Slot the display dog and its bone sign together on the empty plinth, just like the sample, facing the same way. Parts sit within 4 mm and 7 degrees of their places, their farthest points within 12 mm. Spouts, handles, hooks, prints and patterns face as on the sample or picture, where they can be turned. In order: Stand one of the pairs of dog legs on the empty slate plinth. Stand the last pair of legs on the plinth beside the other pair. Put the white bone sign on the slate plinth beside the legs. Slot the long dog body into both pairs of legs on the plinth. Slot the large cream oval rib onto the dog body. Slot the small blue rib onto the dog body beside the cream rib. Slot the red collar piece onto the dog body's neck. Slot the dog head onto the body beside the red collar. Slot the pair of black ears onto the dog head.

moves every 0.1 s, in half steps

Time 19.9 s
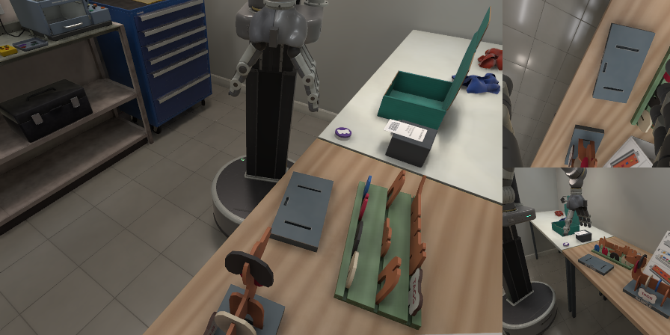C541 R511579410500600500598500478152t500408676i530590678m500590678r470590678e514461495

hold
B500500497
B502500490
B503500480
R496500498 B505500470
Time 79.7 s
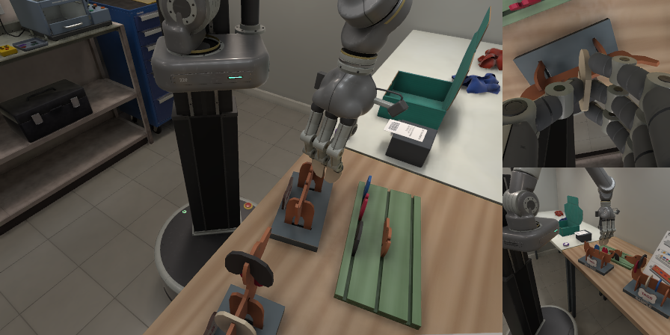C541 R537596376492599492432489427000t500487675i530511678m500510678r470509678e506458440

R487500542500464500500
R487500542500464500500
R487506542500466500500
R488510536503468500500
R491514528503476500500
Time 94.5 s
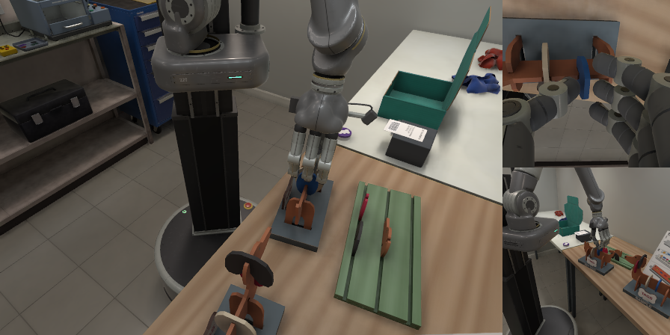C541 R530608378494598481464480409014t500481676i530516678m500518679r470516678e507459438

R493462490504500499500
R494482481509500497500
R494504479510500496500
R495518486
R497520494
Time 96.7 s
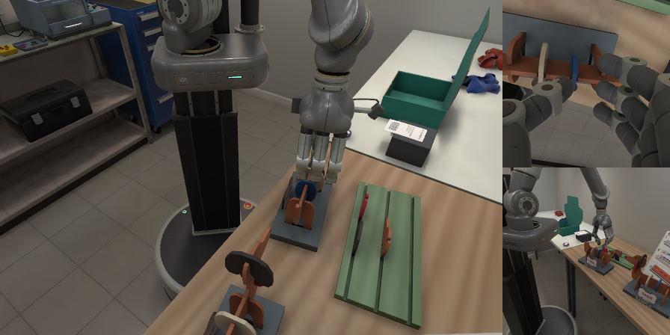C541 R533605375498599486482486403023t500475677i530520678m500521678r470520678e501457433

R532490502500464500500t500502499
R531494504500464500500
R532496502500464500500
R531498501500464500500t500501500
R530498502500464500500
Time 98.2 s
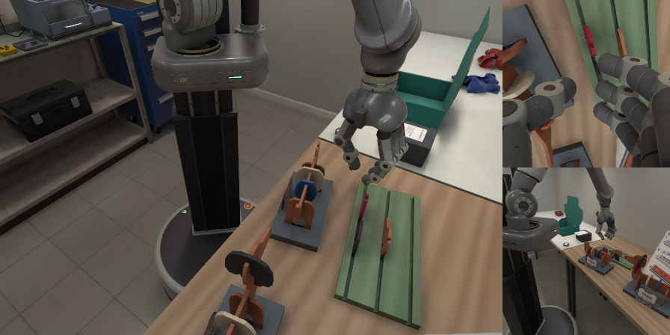C541 R560606377510599492575487435020t500477676i530520678m500521678r470520678e503462422

R531534501500464500500
R528554501500468500500
R524568502500474500500
R514562500499484499500
R506546500499494499500
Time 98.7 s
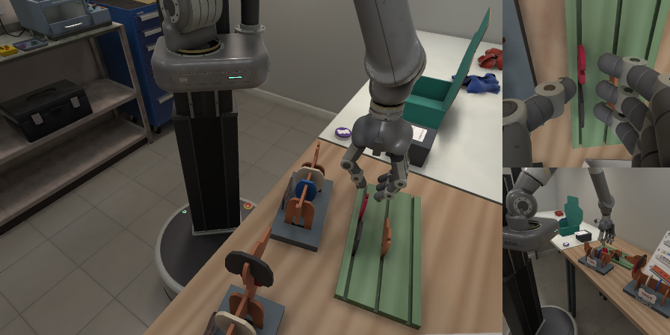C541 R567621377511599494590488458020t500477676i530520678m500521678r470520678e511471412

R499522501
R499506501
hold
hold
R499512499
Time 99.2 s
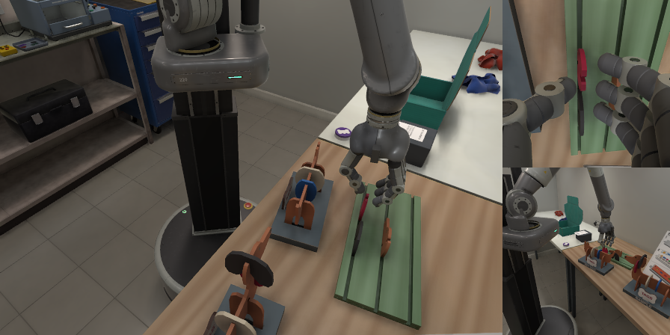C541 R567624378512599494590487458020t500477676i530520678m500521678r470520678e513473411

R499524499
R500530500
R501530499t500504500i500496500m500496500r500496500
R500530500t500505500r500495500
R500528500t500505500i500496500m500496500
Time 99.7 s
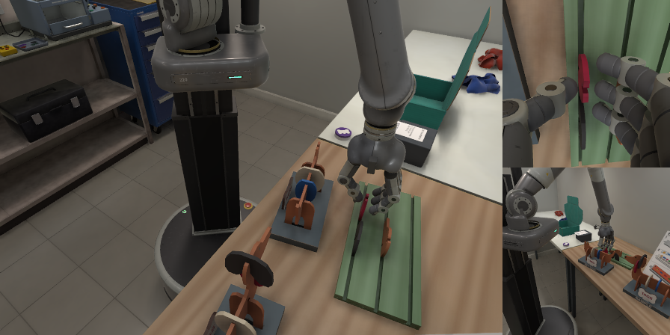C541 R567632377511599494590487458015t500479676i530518678m500518678r470518678e517478408

R500522500t500505500i500495500m500496500r500495500
R499518501t500505500m500496500r500495500
R499510501t500505500i500495500m500496500r500495500
Rt500505500i500495500m500495500r500495500
Rt500505500i500495500m500495500r500495500
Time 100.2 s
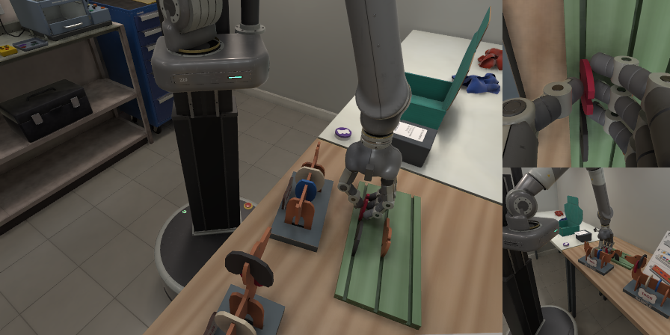C541 R567636377512599494590487458004t500486676i530512678m500513678r470512678e519480407

Rt500500499i500495500m500495500r500499500
R500496500t500507497i500498499m500498499r500497499
R500482500t500513494i500495497m500495497r500494497
R500460500t500519491i500494496m500493496r500491496
R499432501
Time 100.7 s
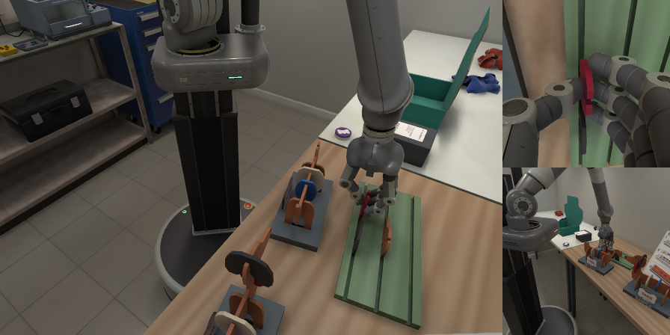C541 R567631377512599494590487458001t500487676i530510678m500511678r470510678e517477408

R496410504500504500500i500492497m500492497r500491496
R493400507500512500500
R488400511501518501500
R484408515501524501500
R480422522501532501500
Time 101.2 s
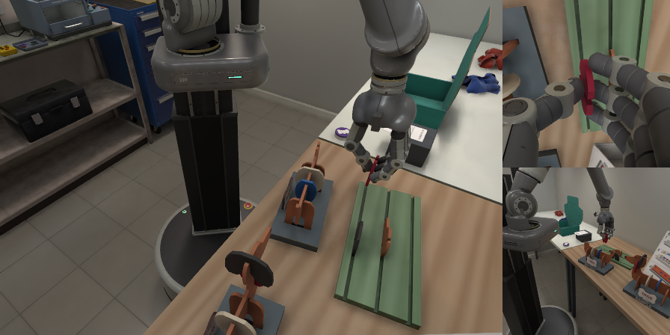C541 R565605380511599493583487447001t500487675i530510678m500511678r470510678e503462421

R478440523500536500500
R478458523500536500500
R480474522501536501500
R480482522501536501500
R480488522500534500500
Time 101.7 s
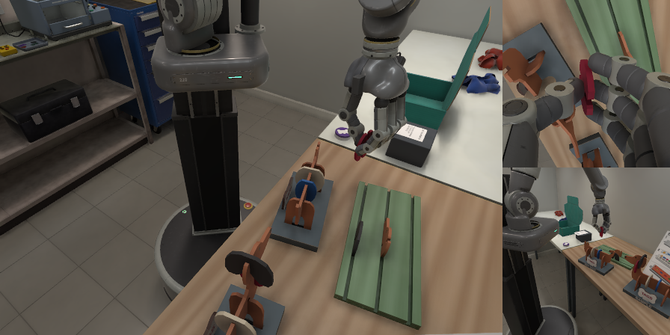C541 R559594386508599490560487421001t500487675i530510678m500511678r470510678e496455433

R477494522500534500500
R477496522501536501500
R478500523501536501500
R478500523499534501500
R478500523499534501500
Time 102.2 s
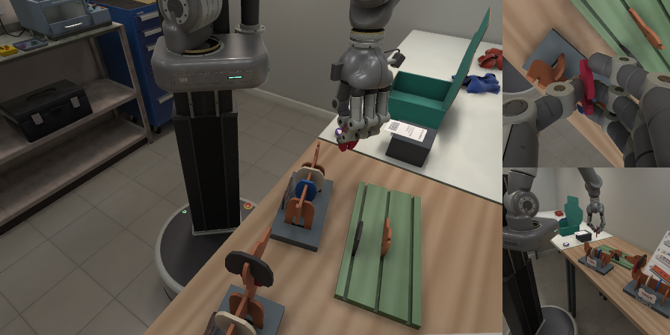C541 R552593393504599487531487406001t500487675i530510678m500511678r470510678e493453439

R478500523500536500500
R480500522501536501500
R478500521501534501500
R478500523500534500500
R478500523500536500500
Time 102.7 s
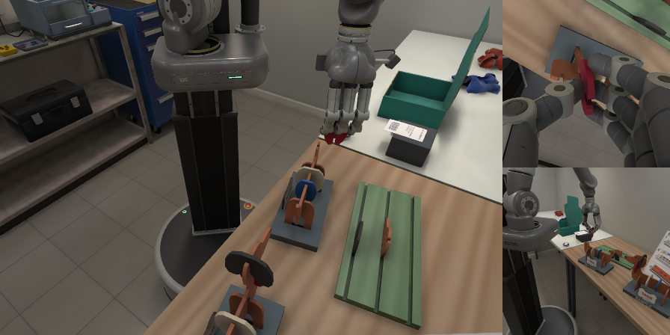C541 R546593399500599487497487401001t500487675i530510678m500511678r470510678e490451443

R477502522500536500500
R478506521500534500500
R481510521501530501500
R487514515501524501500
R491516508499516501500
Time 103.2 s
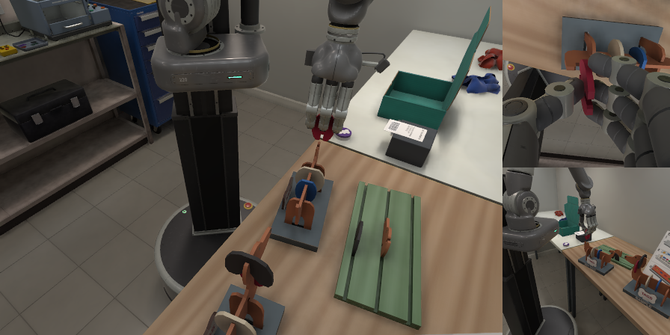C541 R541595404496599488468487406001t500487675i530510678m500511678r470510678e489451445

R496512504
R497504503
hold
R499500499501500499500
hold
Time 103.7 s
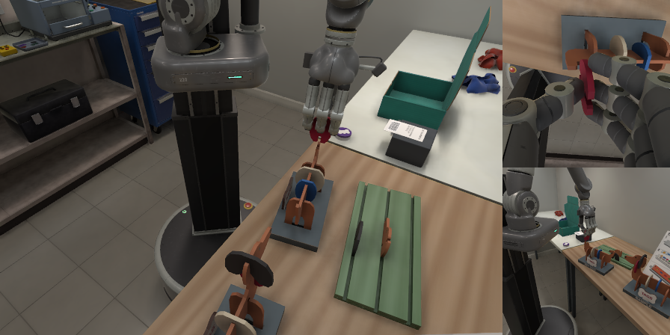C541 R540597405495599488465487407001t500487675i530510678m500511678r470510678e490451445

R500500500
hold
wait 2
R501500501
hold
hold
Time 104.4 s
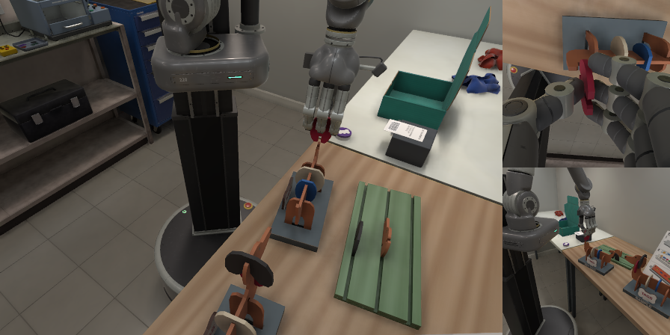C541 R540597405495599488465487407001t500487675i530510678m500511678r470510678e490451445

hold
R500508500499500501500t500519492i500489496m500490496r500490496
R500516503496500501500t500524488i500487494m500487494r500487494
R501518501e520506506
R500516500t500524487i500487494m500486494r500486494e518506505
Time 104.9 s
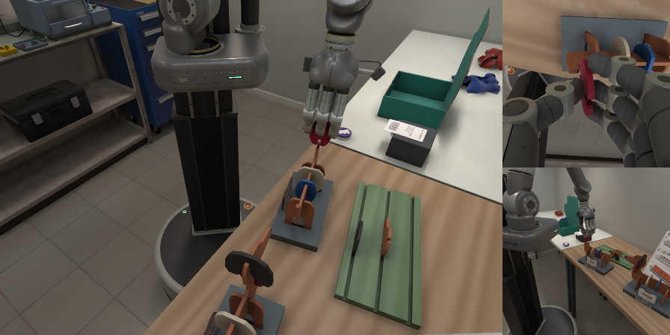C541 R541600405495599486465485408000t500488675i530510678m500511677r470510678e494452446

R500518500
R500520500
R500520500
R500516500
R501512507496500501500
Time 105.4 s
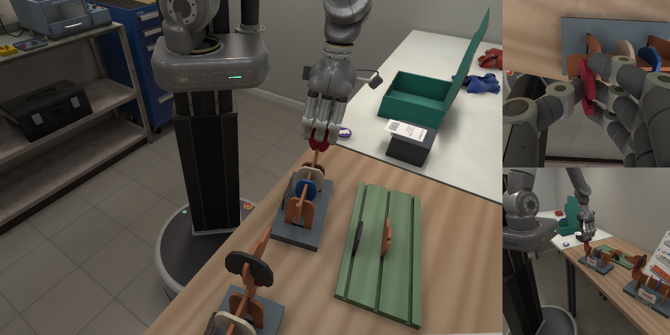C541 R541604405495599486465485408000t500488675i530510678m500511677r470510678e498454445

R504508513491500503500
R505508514491500503500
R504508513493500504500
R503510509494500503500
R500512503
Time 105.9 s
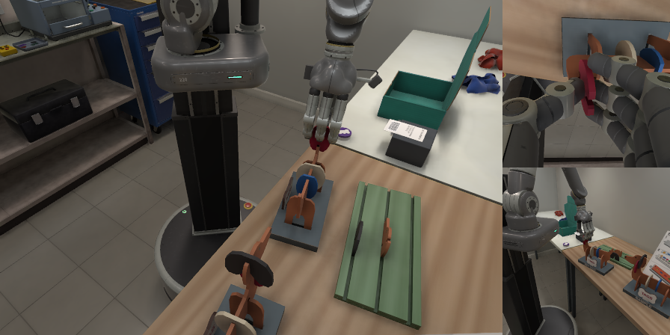C541 R542606409492598480465478409000t500488675i530510678m500511677r470510678e501455450

R499514499
R497518497
hold
hold
hold
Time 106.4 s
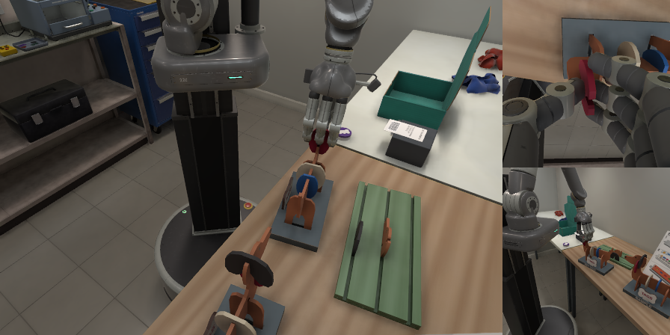C541 R542608409492598480465478409000t500489675i530510678m500511678r470510678e504456450

hold
R497500494503500500500t500513494i500493497m500493497r500493497
R498498489507500499500t500499500i500499500m500499500r500499500
R495496486510500496500t500498500i500501500m500501500r500501500
R493496487509500495500t500498500i500503500m500503500r500503500
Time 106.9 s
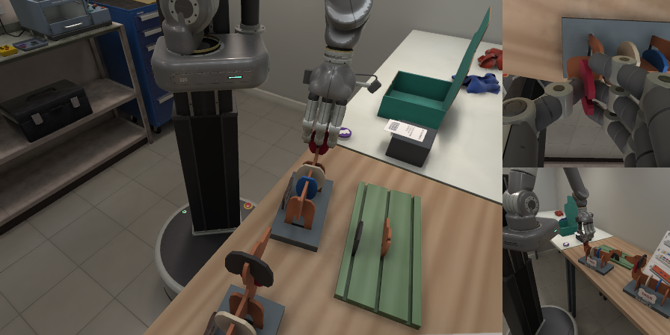C541 R541608407494598484465483408003t500486675i530511678m500512678r470511678e502455446

Rt500497500i500504500m500504500r500504500
R500496500t500496500i500505500m500505500r500506500
R503482506497500503500t500495500i500504500m500503500
R504462507493498504500t500495500i500504500m500503500r500504500
R507436499496492504500t500495500i500505500m500503500r500504500
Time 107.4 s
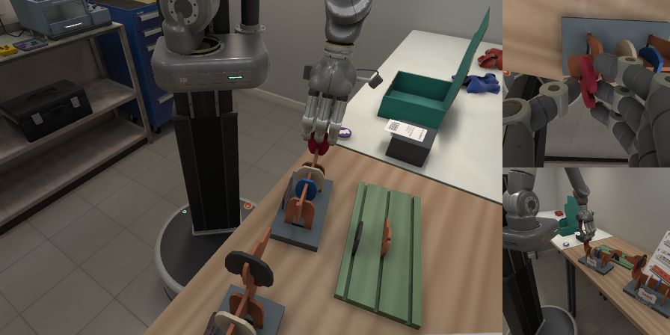C541 R541603407494598483466482408013t500481675i530517678m500518678r470517678e498454447

R512420483500486503500m500503500
R519432465503476503500
R525458457503466506500
R530478456504462507500
R528492454503462506500
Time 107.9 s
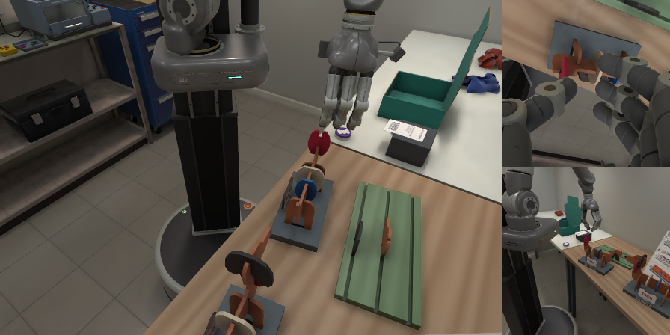C541 R547588398494598483491483402019t500478675i530521678m500520678r470520678e490451446

R525498454501464507500
R525500454501464507500
R527500456500464506500
R527500456501464504500
R527500456500462506500
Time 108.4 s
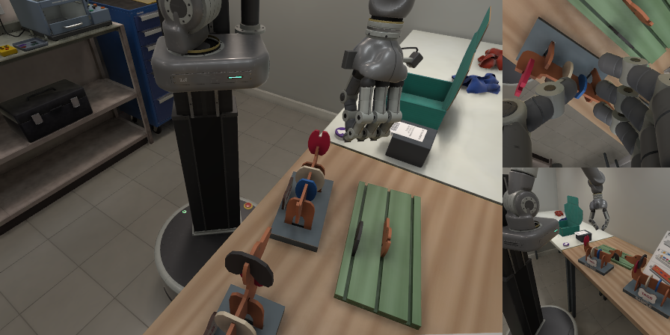C541 R555588386494598483527485405019t500478675i530521678m500520678r470520678e498454440

R527500456500462506500
R527500456498464504500
R527500456498464504500
R525502457497464506500
R527508456497464506500
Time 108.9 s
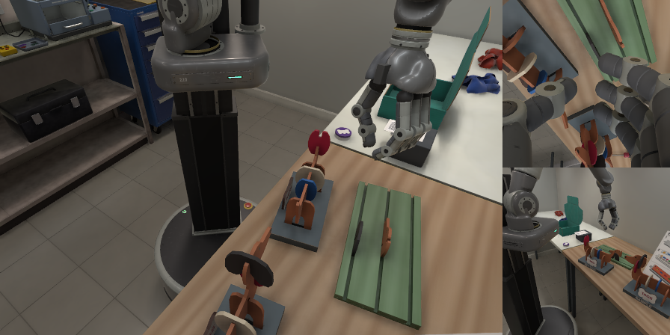C541 R562588373495598480559487420019t500478675i530521678m500520678r470520678e504459433

R527516456497464506500
R527522456497462506500
R525534457496464504500
R525548457497464503500
R524570458497466503500
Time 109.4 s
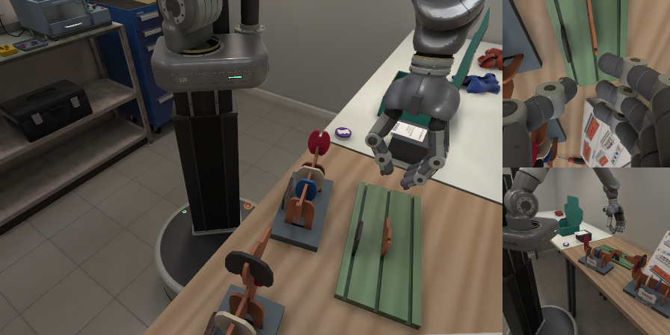C541 R570597361497597476584489447019t500478675i530521678m500520678r470520678e512466424

R521590464496470501500
R516600476496478501500
R509598486497488500500
R502578493499494499500
R500552497
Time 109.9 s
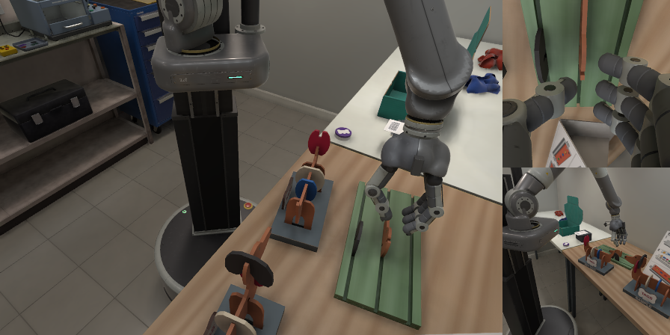C541 R574621354500597474592490463019t500478675i530521678m500520678r470520678e523480414

R500524500499500499500
hold
R499500501
hold
hold
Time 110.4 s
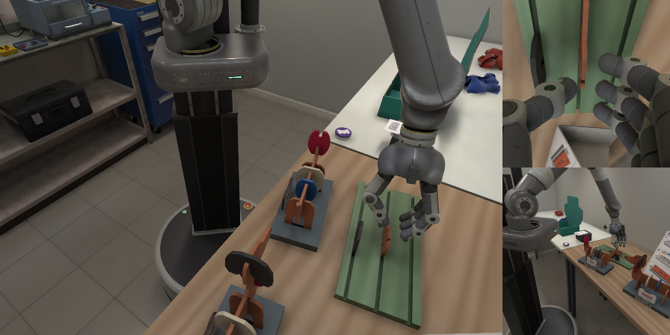C541 R574625354500596474592489463019t500478675i530521678m500520678r470520678e525482413

hold
R500514500
R500530497t500503500i500496500m500496500r500495499
R500536497t500504500i500495500m500495500r500494499
R500534500m500495500r500494500
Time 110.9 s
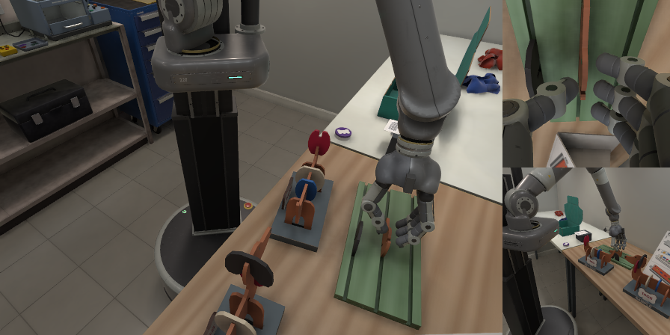C541 R574631354500597474592490463014t500480675i530517678m500517678r470516678e527485412

R499528501t500504500i500495500m500495500r500495500
R500522500t500504500i500495500m500495500r500496500
R500512500t500504500i500495500m500495500r500495500
Rt500504500i500495500m500495500r500495500
Rt500504500i500495500m500495500r500495500
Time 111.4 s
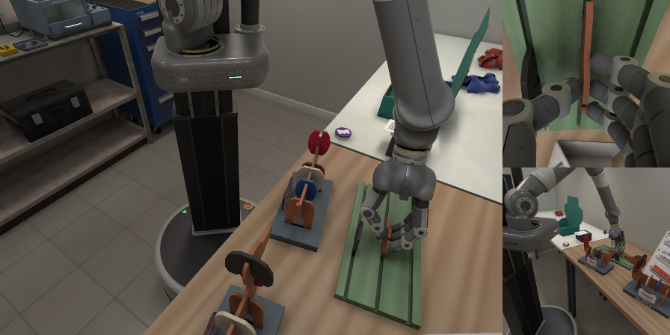C541 R574635354500596474592490463004t500484676i530511678m500511678r470510678e530488411

Rt500499500i500498500m500498500r500501500
R500498500t500511495i500495497m500495497r500495497
R500482500t500522489i500489495m500489495r500489495
R499458499t500531482i500485492m500484492r500483492
R497430500t500529484
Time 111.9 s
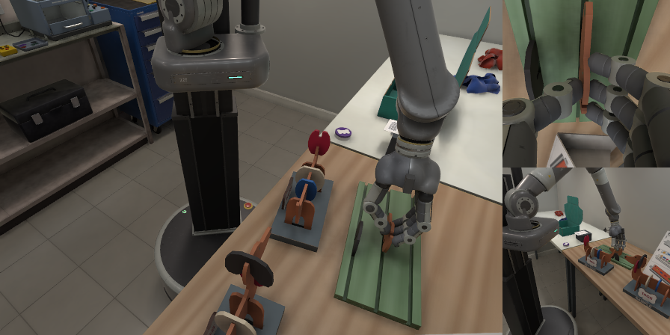C541 R574628354500596474592489463000t500486675i530510677m500509678r470509678e528485412

R496410504i500485493e462446527
R496398507
R493396513
R488396517
R484398524
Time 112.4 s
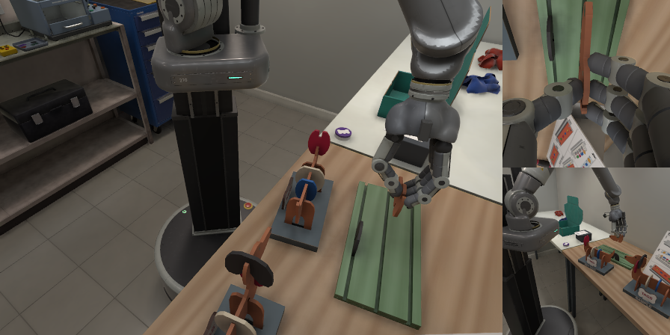C541 R571600357501596473592489463000t500487675i530509677m500509678r470509678e515469421

R478406538
R470414550501498501500
R460432562
R451452576499498501500
R445476585
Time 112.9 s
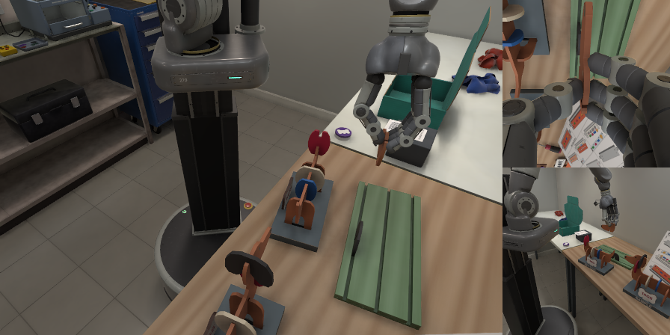C541 R561582374502596473593488465000t500487675i530509677m500509678r470509678e497455434

R443492589501498501500
R443500589
R442502587501498501500
R444506586
R447510580501498501500
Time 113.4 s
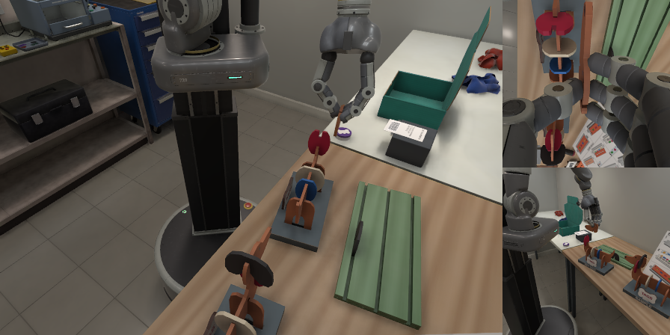C541 R545582398502596473593488466000t500487675i530509677m500509678r470509678e479449446

R461516558
R478518535
R491514517
hold
hold
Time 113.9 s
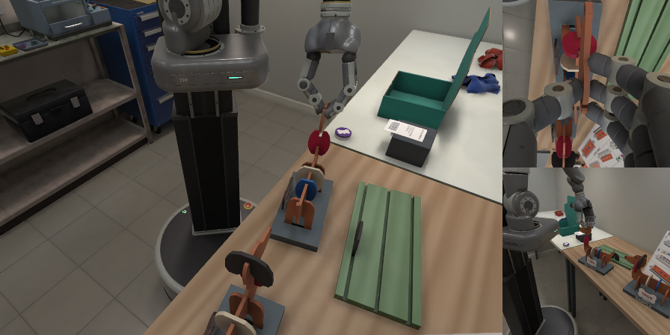C541 R541585405502596473594489467000t500487675i530509677m500509678r470509678e475448449

hold
hold
R501510501500498500500
R501518504497498500500
R500520503
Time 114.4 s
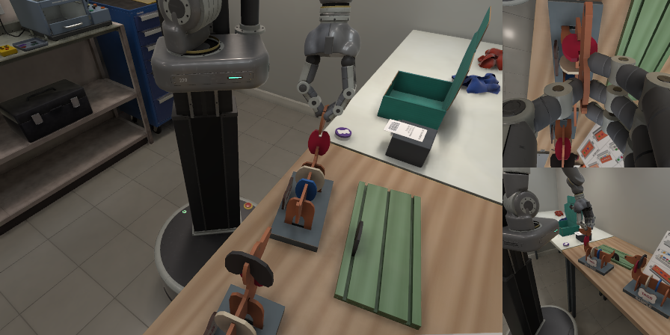C541 R541588406502596473594489468000t500487675i530509677m500509678r470509678e477448449

R501518501
R500520500
R499522501
R500522500
R500518500
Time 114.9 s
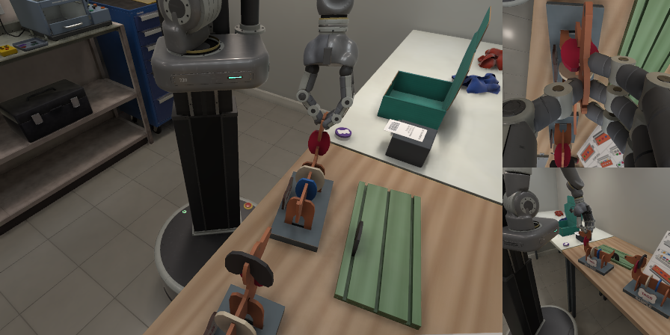C541 R541593406502596472594489468000t500487675i530509677m500509678r470509678e482449447

R501514507497500500500
R502510514493500501500
R505508517491500503500
R507508516493500504500
R503512509494500503500
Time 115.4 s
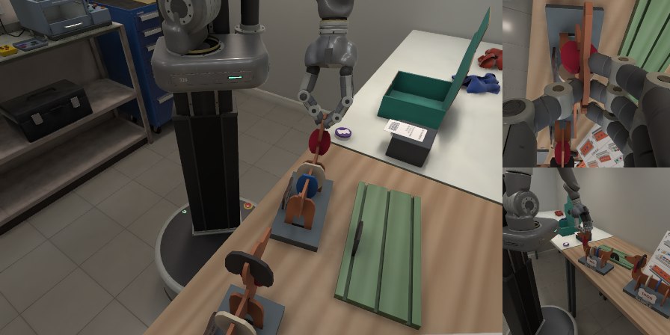C541 R543595409500594467594489468000t500487675i530509677m500509678r470509678e485450447

R500518503
R497518500
R499518499
R499518499
R499516499
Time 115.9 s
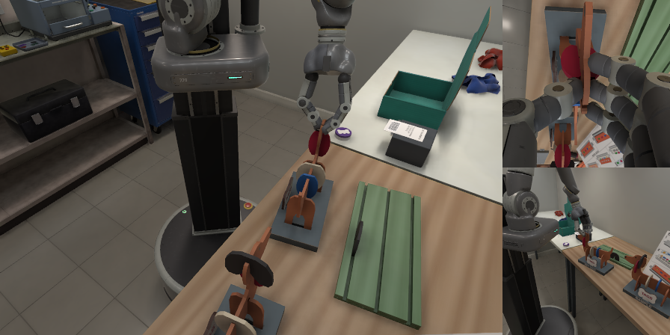C541 R542599409500594466594489468000t500487674i530510677m500509678r470509678e490451447

R499510499
R500510497
hold
hold
R497506491503500500500t500521490i500489496m500488495r500487495
R495502486506500497500t500507497i500496498m500496498r500496498
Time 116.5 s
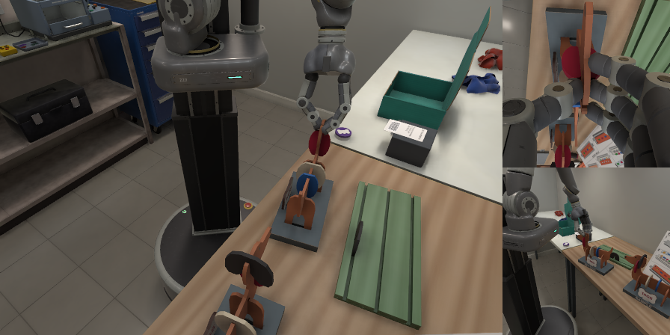C541 R542599409500594467594489468000t500487674i530510677m500510678r470509678e490451446

R495500483507500496500t500499500i500501500m500501500r500501500
R493498484507500496500t500498500i500502500m500502500r500502500
R496498490t500497500i500503500m500503500r500503500
R500496497t500497500i500503500m500503500r500503500
R503484506496500501500t500497500
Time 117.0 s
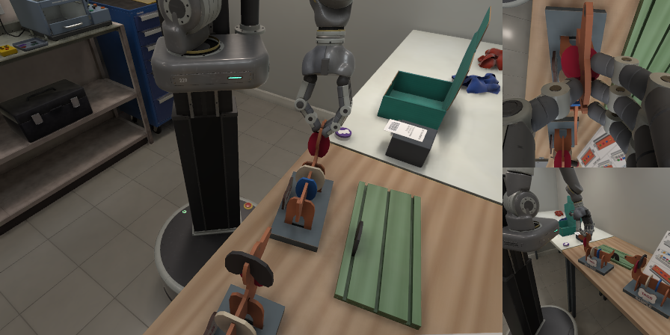C541 R541598407502596472594488468006t500484675i530513678m500513678r470513678e487451445

R505468506494500503500t500496500i500504500m500504500r500504500
R510454482500500500500t500496501i500506500m500506500r500506500
R517448451507502499500t500496501m500506500r500506500
R524464420513502496500t500497501
R530484403514502495500
